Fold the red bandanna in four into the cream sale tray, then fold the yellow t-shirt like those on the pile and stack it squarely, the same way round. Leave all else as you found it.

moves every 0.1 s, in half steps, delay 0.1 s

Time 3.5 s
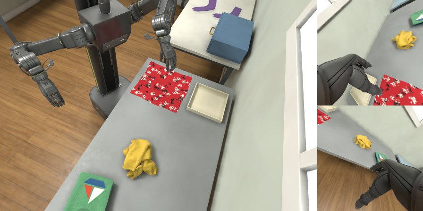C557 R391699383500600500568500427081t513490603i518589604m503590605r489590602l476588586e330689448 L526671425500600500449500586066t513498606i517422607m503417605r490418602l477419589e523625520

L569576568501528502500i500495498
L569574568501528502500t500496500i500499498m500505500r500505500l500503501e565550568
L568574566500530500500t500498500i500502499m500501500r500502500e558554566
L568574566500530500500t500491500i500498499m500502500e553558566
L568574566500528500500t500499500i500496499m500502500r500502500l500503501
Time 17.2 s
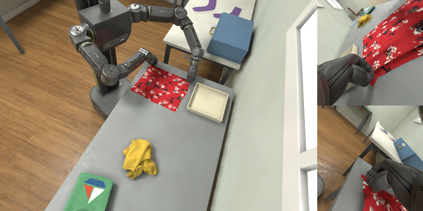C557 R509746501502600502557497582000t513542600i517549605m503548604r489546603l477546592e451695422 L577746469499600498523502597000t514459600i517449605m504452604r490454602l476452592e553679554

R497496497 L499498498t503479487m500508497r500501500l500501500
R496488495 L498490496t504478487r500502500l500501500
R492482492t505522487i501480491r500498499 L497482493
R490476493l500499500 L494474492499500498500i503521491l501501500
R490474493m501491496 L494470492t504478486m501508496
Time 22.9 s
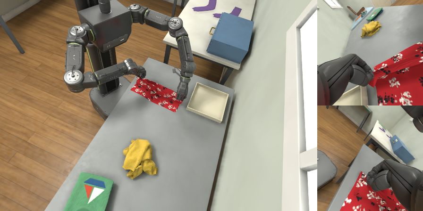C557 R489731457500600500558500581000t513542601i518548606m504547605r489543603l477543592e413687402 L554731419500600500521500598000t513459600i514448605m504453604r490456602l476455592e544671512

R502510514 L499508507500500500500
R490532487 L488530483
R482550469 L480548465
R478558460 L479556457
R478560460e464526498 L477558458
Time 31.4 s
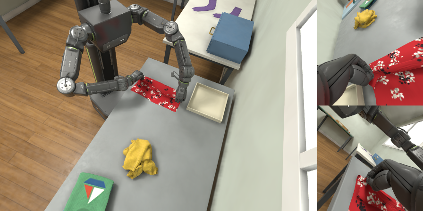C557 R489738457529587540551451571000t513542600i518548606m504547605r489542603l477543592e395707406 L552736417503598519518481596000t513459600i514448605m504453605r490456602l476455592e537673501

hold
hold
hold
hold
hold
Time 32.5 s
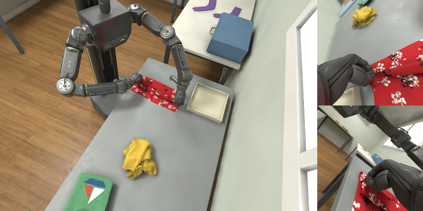C557 R488740455529586541551449570001t513536603i518549605m503549605r489550603l476550592e393709407 L551739414503598520517479596001t514465603i518451605m503451605r490450602l476449592e532677496

Rt500496501i500501500 Lt500504501m500499500
Rt500501500 Lt500499500
R500498500t500498500i500504500m500504500r500504500l500504500 Lt500502500i500496500m500497500r500496500l501495500
R499498498 L498498501
R498498495498500501500t500495500i500505500m500505500r500505500l500505500 L495498498t500504500i500496500m500496500r500495500l500495500
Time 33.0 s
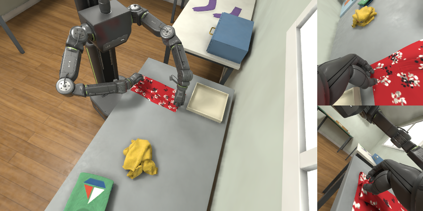C557 R488740455529586541551449570014t513526605i517552605m503553605r489553602l477555592e393709407 L551739414503598520517479596014t513474605i517448606m503447605r490447602l476446592e532677496

R495500493496500502500t500493500i500506500m500506500r500506500l500506500 L494498496496498500500t500507500i500494500m500494500r500493500l500494500
R493498490t500496500i500504500m500504500r500504500l500504500 L492498492t500504500i500497500m500496500r500496500l500497500
R492498486495500502500t500493500i500507500m500506500r500506500l500506500 L494498492494496501500t500507500i500493500m500493500r500493500l500493500
R492498482493500505500 L491498489492496501500l500495500
R490498476492500506500t500496500 L490498487490494502500
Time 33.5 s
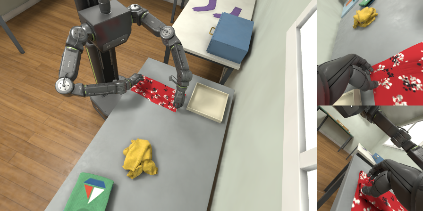C557 R487740453529587540551451571029t512519605i518560606m503560605r489561602l477562592e392708407 L550739412503598518516481597028t512481605i518441606m503440606r490439602l477438592e531677495

R488498473490500507500i500501500 L488498483487492501500r500499500
R484498470488500507500 L486498478486490502500
R482498464487500510500 L486498473483490501500
R480496459485500511500 L483496471481490502500
R479490457483500512500 L483490471481490502500
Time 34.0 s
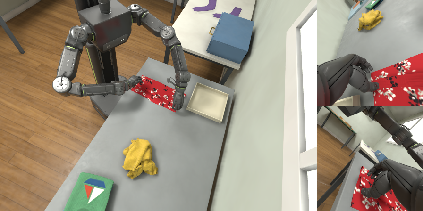C557 R484740447524591533553459574036t512515605i518564606m503563605r489564602l477565592e390705406 L548739407501599510511490599036t512485605i518436606m503436605r490436602l477434592e532677496

R480484459481500513500e495464489 L483484471478488501500e500488500
R482472464481500513500 L484472474477486502500
R488460473480500513500 L487460481474484501500
R491448480480500513500 L491450491474484501500
R495440489480500515500 L494442496476486500500
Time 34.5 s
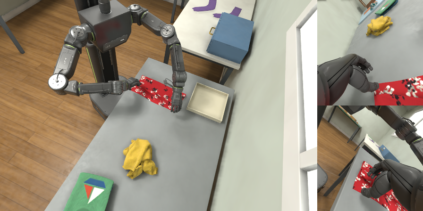C557 R480736438516596522556473578036t512515605i518564606m503563605r489564602l477565592e388698404 L545735401500600495502505600036t512485605i518436606m503436605r490436602l477434592e533674497

R498446495483500512500 L496448500480488500500e514466522
L496464502
R498484501495500504500 L497482503494498501500
L499494503
hold
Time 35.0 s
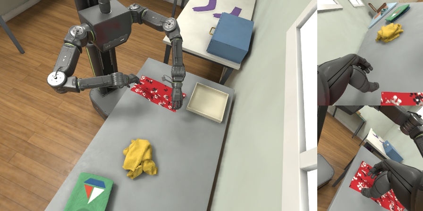C557 R479728436509599512558485580036t512515605i518564606m503563605r489564602l477565592e391692402 L544727399501599483495517598036t512485605i518436606m503436605r490436602l477434592e535667501

hold
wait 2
R502498504
R502498505 L498498505
hold
R502500504
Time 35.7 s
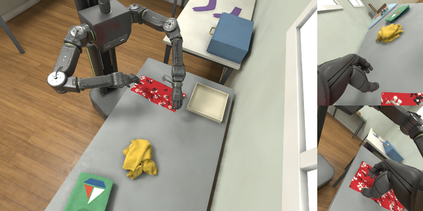C557 R479728436508599512558485580036t512515605i518564606m503563605r489564602l477565592e391692402 L544727399501598483495517598036t512485605i518436606m503436605r490436602l477434592e536667501

hold
hold
R518500521495498502500t500503500i500498500r500498500l500498500 L502500523500506500500t500496500i500502500m500501500r500502500l500502500
R536502537492498506500t501509499i500495499m500498500r500496500l500496500 L502504545500512500500t501490498i500505499m500503499r500505500l500505500
R549506551488498507500t500504500i500496500m500496500l500497500 L506508559500516500500t500498500i500502500m500502500l500504500
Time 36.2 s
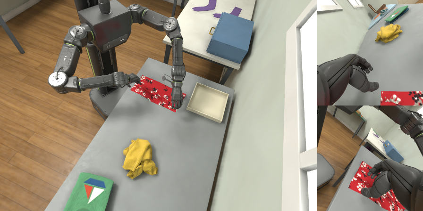C557 R481728437508599511558487581034t513516605i518563605m503563605r489563602l477564592e392692402 L544727401501598483497517598033t512483605i518437606m503437605r490437602l477435592e536667502

R551510552486498508500t501509498i500495499m500497499r500495500l500495500 L507512560498518501500t501491498i500505499m500503499r500505500l500505500
R546514550486496508500t499500500i500499500m500499500r500497500l500499500e578494503 L505516557498518501500t500501500i500501500m500502500r500502500l500501500
R543518547486496508500t500503500i500496500m500496500r500496500l500496500e577492506 L504520553500518500500t500497500i500504500m500505500r500504500l500505500
R536522543486496508500l500497500e571494508 L504524549500518500500i500503501
R533526540486496508500i500496500r500495500l500495500e566498510 L504528544500518500500i500504500m500504500r500505500l500505500
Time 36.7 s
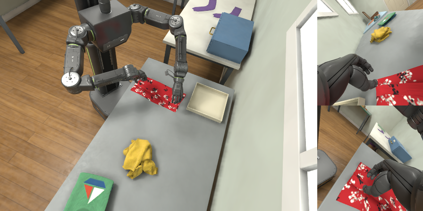C557 R490731447501600502556498583022t513523604i517557605m503559605r489557602l477559592e408691402 L546730412499598482509518598023t513477604i517442605m503442605r490443602l477441592e544669513

R527528536486496508500t500503500i500496500m500496500e558502512 L506530539500518500500t500497500i500505500m500505500
R523530533487496506500i500496500m500496500l500496500e551502512 L506532534500518500500t500496499i500503499m500501500r500503500l500503500
R517534529489498505500t500503500m500496500r500498500 L507536530500514500500t501485496i500508498m500504499
R513538525m500499500 L507540525500510500500t499498500i500503500m500503500r500502500l500502500
R507546521496500502500t501513496i500493498m500497499 L505546522t500497500i500502500m500502500
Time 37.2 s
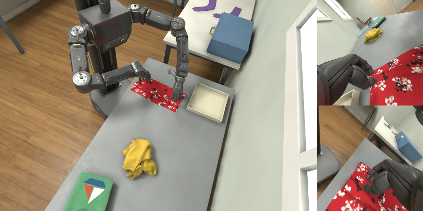C557 R496737453495600493554508584013t513526604i517552605m503553605r489552602l476554592e419691404 L547737419496598482520518596007t513468602i517450604m503447605r490448602l477446592e548677520

R505550517t499500500i501500500m500500501 L505550517t501491497i500506498m500504499
R503538512t500508498i500495499m500497500 L503538512t500502501i500499500m500501500
Rt499495502i500503501m500499501 Lt500494498i500504499m500503499
Rt500502499i499498499m500498499 Lt499508503i500495502m500498501
Rt500495502i500503501m500500501 Li500497501m500499501
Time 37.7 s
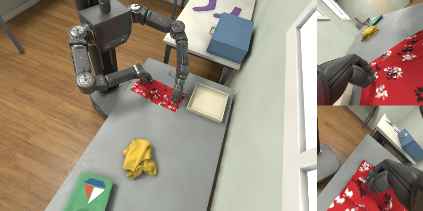C557 R497745456495600492554509583004t513533603i518548604m503551605r489551602l476553592e423695406 L548745422496598483522518596002t513466603i518452604m503450604r490449602l476447592e548683522

R496500502m500500501
Rm500501500
R498500501m500500499
hold
R497500499 L497496499
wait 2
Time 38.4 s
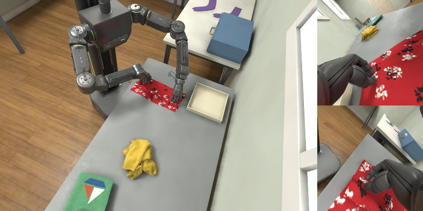C557 R497745456495600492554509584010t513528605i518551605m503551605r489551602l476553592e422695406 L548745422496598483522518596010t513472605i518449605m503449605r490449602l476447592e548683522

hold
hold
R499502503 L498504501
R500506504502500499500t500498500i500502500m500502501r500502500l500502500 L498506501t500503500i500498500m500498500r500498500l500498500
R499506503 L497506499
R497502499500500500500i500502500m500502500 L497502497m500498500r500497500
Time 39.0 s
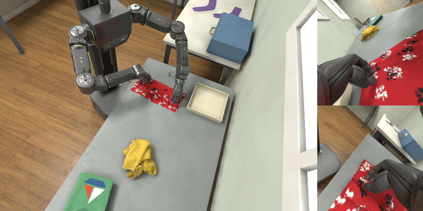C557 R497746456495600493554509584012t513527605i518551605m503552605r489552602l476554592e422696406 L548745422496598483522518596012t513473605i518448605m503448605r490448602l476446592e548684521

R497500497t500497500i500504500m500504500r500503500l500503500 L496500495t500504500i500497500m500497500r500497500l500497500
R496500495t500498500m500503500r500501500l501501500 L496500495502500499500
R496500495498500501500t500496500i500507500m500505500r500504500l501504500 L498500495t500506500i500496500m500496500r500496500l500496500
R496498495t500498499i500505500m500503500r500502500l500502500 L498500495m500498500r500498500
R496498495t500495500i500509500m500506500r500505500l500505500 L496500495502500499500t501508500i500495500m500495500r500495500l501495500
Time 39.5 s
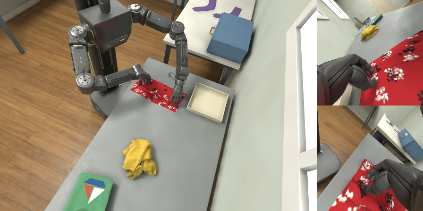C557 R496746455495600492554509583020t513523605i518556605m503556605r489556602l477558592e422696406 L548745420496599483522517596021t512477604i518444605m503444605r490444602l476442592e548684520

R496498495t500498500i500506501m500504501r500502500l500502500 L496500495t501506500i500498500m500497500r500497500l501497500
R493500494t500494500i500509500m500505500r500505500l500505500 L496500495502500499500t501509500i500495500m500495500r500495500l500495500e495496483
R493500494t500497500i500506500m500502500 L498500495503500501500i500497500m500497500l500497500
R493500494t500494500i500508500m500505500r500506500l500506499 L498500495t501510500i500495500m500495500r500495500l500495500
R496500495t500497500i500505500r500503500l500503499 L498500495502500499500m500497500r500497500l500497500
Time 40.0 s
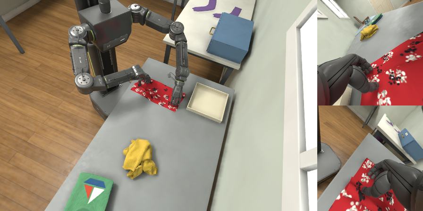C557 R496746454495600492554510583033t512518604i518565605m503562605r489562603l477563592e421695405 L548745419496599485522515596033t513485604i518439605m503438605r490438602l477436592e547683518

R496500495t500495500i500507500m500507500r500505500l500505500 L498500495502500499500t500510500i500495500m500495500r500495500l500496500
R496500495i500505500m500505500r500502500l500502500 L498500495502500499500m500497500r500497500
R496500495502500499500t500495500i500507500m500508500r500505500l500505500 L496500495502500499500t500509500i500495500m500496500r500495500l500495500
R496500495i500505500r500503500l500502500 L496500495502500499500m500497500
R496500495t500495500i500506500m500507500r500505500l501503500 L498500495504500498500t500507500i500496500m500496500r500496500l500496500
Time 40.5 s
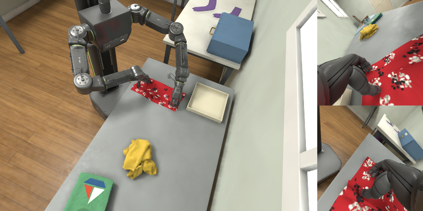C557 R495746452495600493554509584046t512512605i517572605m503570605r489568603l477570592e419695405 L547745417497599487522514596049t513494604i518432605m503433606r490432602l477430592e546683516

R496500495l500503500 L498500495t500506500i500496500m500496500r500496500l500497500
R496500495502500499500t500495500i500505500m500507500r500505500l500505500 L498500495t500506500i500496500m500495500r500496500l500497499
R496500495 L498500495502500499500i500496500m500496500r500496500l500497499
R496500495501500497500t501495500i500505500m500507500r500505500l500503499 L498500495t500505500i500496500m500496500r500496500l500497499
R496500495t501496500i500502500m500506500l500503499 L496500495502500499500i500496500m500496500r500496500l500495498
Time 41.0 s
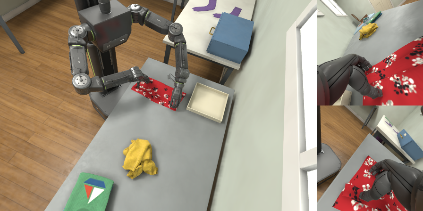C557 R494746451496600494554508584059t512506605i517578605m503577605r489574603l477576591e418696405 L547745416497599489522512597062t513501604i518426605m503426605r490426602l477427592e545682514

R496500495502500499500t500495500i501500500m500506500r500504500l500504499 L496500495504500498500t500504500i500496500m500496500r500496500l500494498
R496500495502500499500t500495500i500499500m500505500r500504500l500505498 L496500495t500503499i500496500m500496499r500496500l500495498
R494500496502500499500t500496500i500501500m500505500r500504500l500504498 L498500495t500503499i500496500m500496499r500496500l500495498
R494500496502500499500t500496500i500502500m500504500r500504499l500504498 L498498495502500499500t500503500i500496500m500496500r500496500l500496498
R494500496502500499500t500496500i500503500m500504500r500504499l500505498 L498498495t500503500i500497500m500496500r500496500l500497498
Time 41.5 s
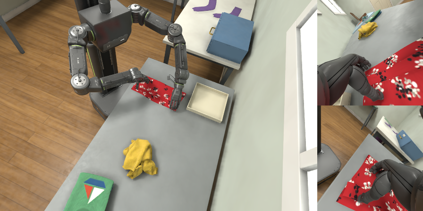C557 R493746450497600495554506584071t513499605i518580605m503585605r489580603l477578590e416696404 L547745415498600491522509597073t513506603i518420605m503420605r490420602l477420590e543682511

R496500495502500499500i500503500m500503500r500504500l499505498 L495500493504500500500t500501500r500498500
R496500495502500499500t500496500i500504500m500504500r501504500l499506497 L496500495t500502500i500497500m500496500r500496500l499495498
R496500495501500497500 L498500495t500500501i500497500
R496500495501500497500t500497499i500503500m500504500r500503500l500504498 L498500495502500499500t500501500i500496500m500496500r500496500l499494497
R496500495502500499500t500497499i500503499r500503500 L498500495l500497498
